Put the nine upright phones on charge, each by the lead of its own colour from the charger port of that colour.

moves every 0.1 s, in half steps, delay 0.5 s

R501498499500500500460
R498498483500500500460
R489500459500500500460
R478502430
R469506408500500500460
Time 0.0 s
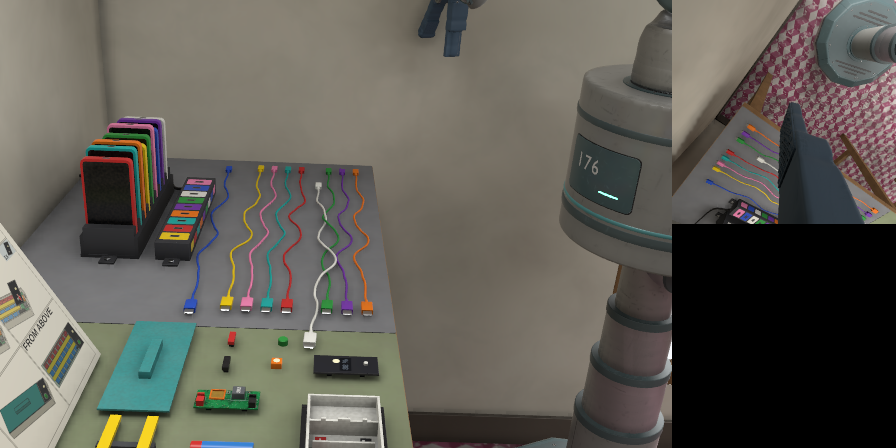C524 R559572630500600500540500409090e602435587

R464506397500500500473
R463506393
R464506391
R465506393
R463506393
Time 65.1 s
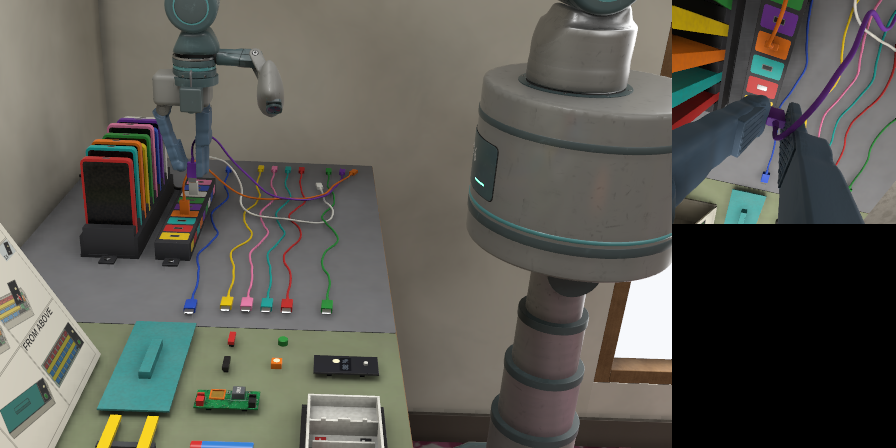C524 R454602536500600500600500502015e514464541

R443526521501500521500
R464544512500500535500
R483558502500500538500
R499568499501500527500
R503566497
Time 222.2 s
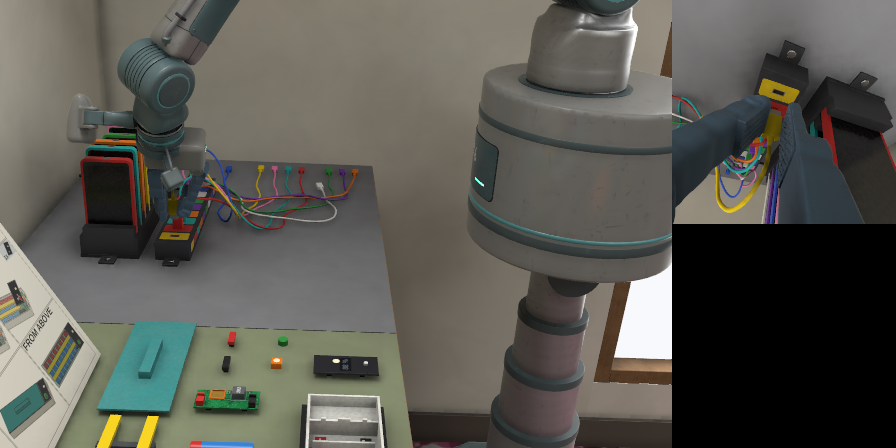C524 R441616520493591540401497490014e507487515

R503512503499500501500
R503510503496500501500
R503510503494500500500
R503512503492500500500
R504516504492500500500
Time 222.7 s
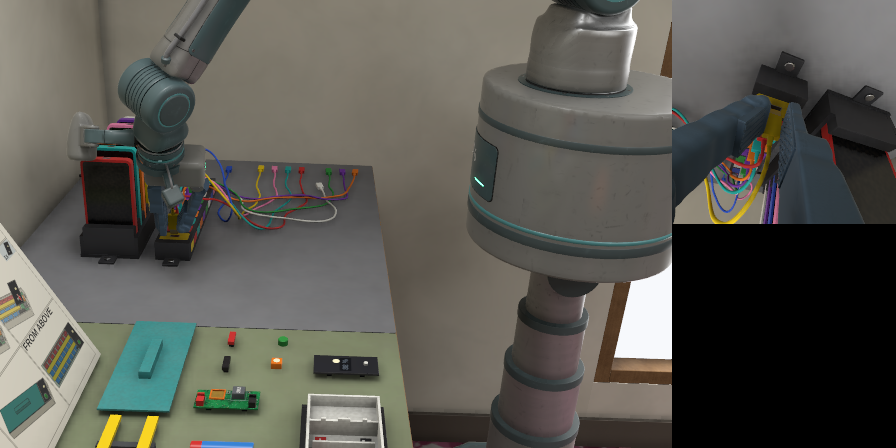C524 R441623520493591540401497489014e505492514

hold
R504514504
hold
hold
hold
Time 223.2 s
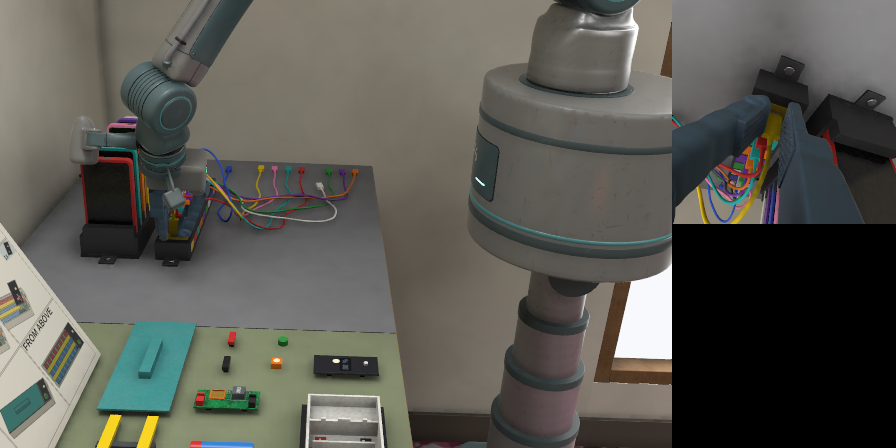C524 R441624520493593537401496489014e505492516

hold
R503508503497500500511
hold
hold
hold
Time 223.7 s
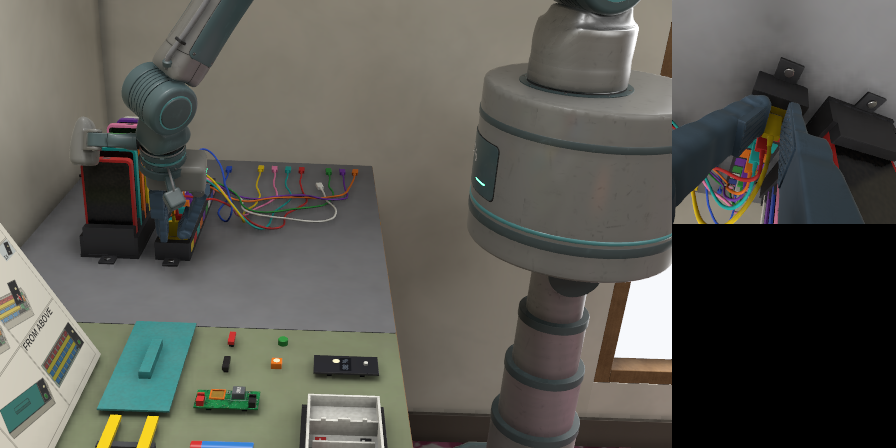C524 R441625520493593536401496489014e504493516

R503508503500500500500
R502502493
R501496480
R501488460496486496500
R504480452493466490500
R506478462489446485500
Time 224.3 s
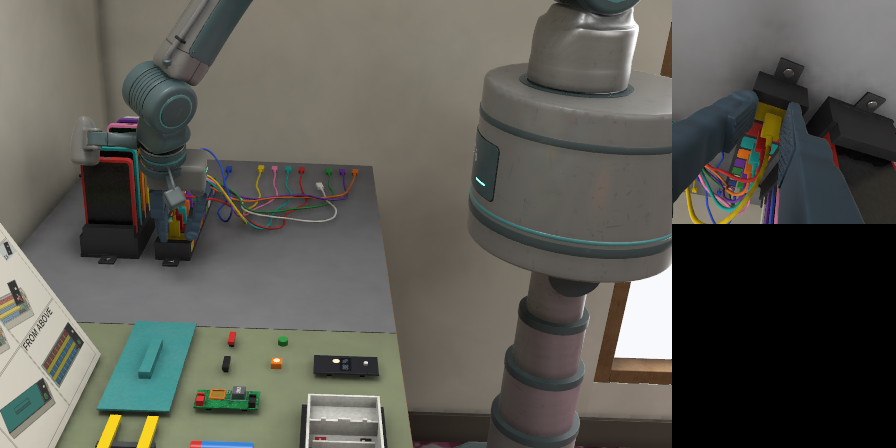C524 R441625520493593535401496489025e504492516

R506486478485434481500
R506490489480428478500
R506492495481428477500
R507492496481426477500
R507492493481426477500
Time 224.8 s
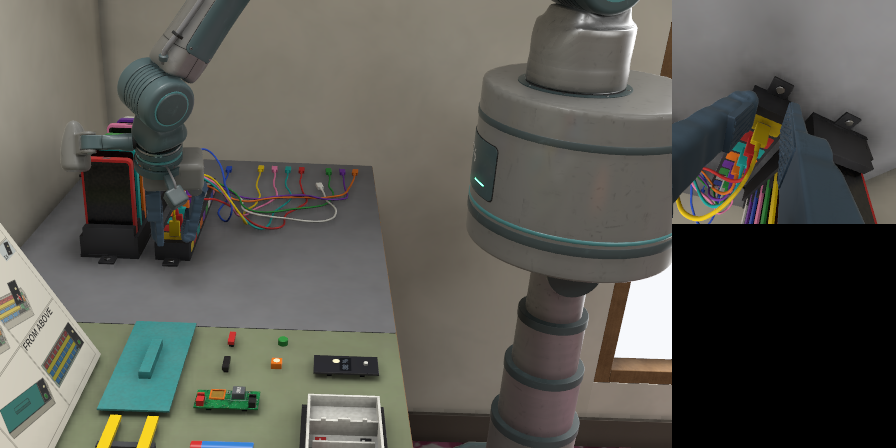C524 R441623512492595531403501474025e506491514

R507492496481426477500
R510494499481424477500
R508496500482424478500
R510498502484424480500
R508500503488424487500
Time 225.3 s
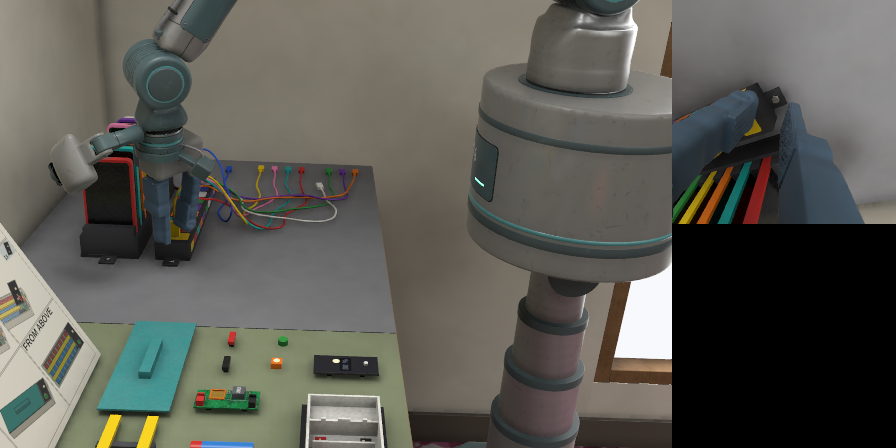C524 R442621509498599513440509421025e506487518

R508500506492422497500
R507500507493420504500
R507500507494420505500
R505502509494422505500
R505506509494422505500
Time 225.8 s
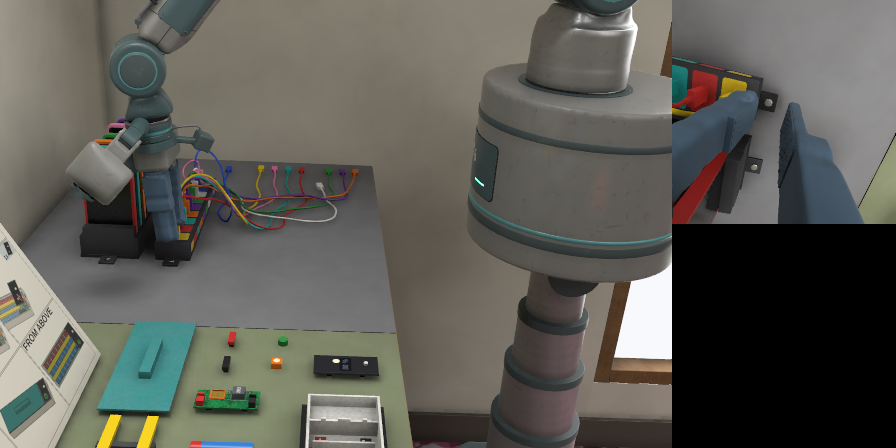C524 R444621508513599501510500401025e503491524

R504506510494420505500
R504504510494420505500
R504502510494422505500
R505502511496426504500
R507504516497438506500
